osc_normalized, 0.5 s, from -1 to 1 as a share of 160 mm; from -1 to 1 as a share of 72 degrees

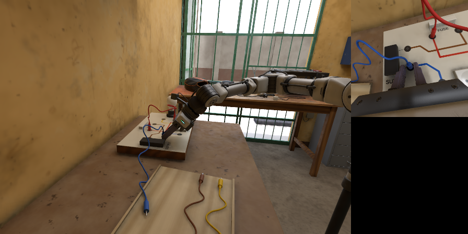R 837 -22 60, 66 10 -74, 13 -99 -1, 22. Base. Camera 610 628 360, 27 -91 -31, -96 -29 3

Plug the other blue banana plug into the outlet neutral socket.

[-0.160, -0.004, 0.227, 0.014, 0.032, -0.014, 0.60, 0.000, 0.000, 0.000]
